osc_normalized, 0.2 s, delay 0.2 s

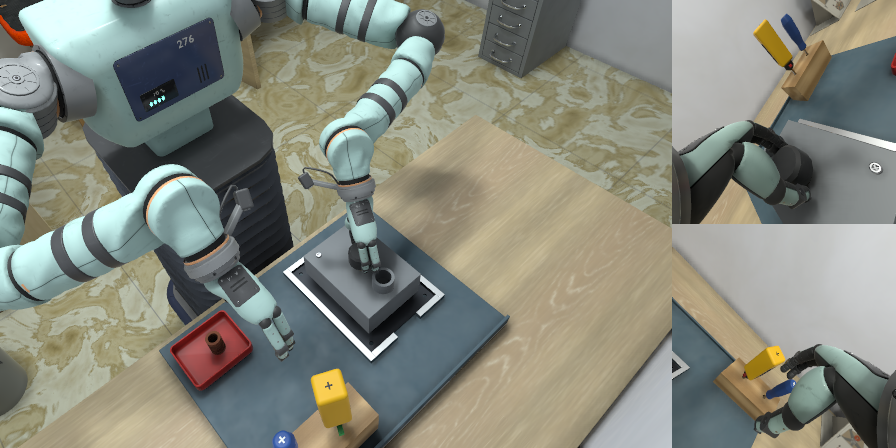R 568 -160 289, 1 2 -100, 100 0 1, 62, tips 12 2 105, 18 77 106, 3 77 105. L 486 81 128, -2 0 -100, -93 37 1, 50, tips 13 -8 105, 18 -71 106, 4 -70 106. Base. Camera 864 -262 877, -49 37 -79, 66 75 -5

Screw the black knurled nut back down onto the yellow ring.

[0.000, -0.003, -0.001, 0.000, 0.000, 0.000, -0.53, 0.000, 0.000, 0.000, 0.000, 0.000, 0.000, 0.000, 0.000, 0.000, 0.003, -0.005, 0.001, -0.004, -0.001, 0.494, 0.03, -0.001, -0.060, 0.000, 0.000, 0.024, 0.000, 0.000, 0.031, 0.000, 0.000, 0.000, 0.000]
